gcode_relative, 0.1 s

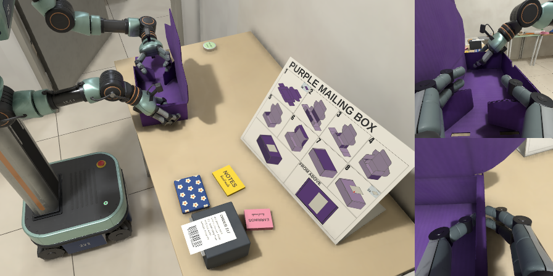R 498 -220 829, 72 -6 -69, -7 -100 1, 5, tips 0 -14 143, 12 9 146, -12 8 146. L 478 -22 882, -7 -99 -11, -99 8 -10, 61, tips 0 38 145, 12 -39 146, -12 -41 147. Base. Camera 384 -1003 1623, 18 62 -76, 96 -29 -1

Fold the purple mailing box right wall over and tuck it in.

T1 G91 G1 X0.0 Y-0.1 Z4.9 A0.0 B0.0 C0.0 S0.0
T1 M100 (index) 0.0 2.4 0.9
T1 M100 (middle) 0.0 1.4 0.1
T2 G91 G1 X0.5 Y-0.1 Z1.9 A0.0 B0.0 C0.0 S62.2
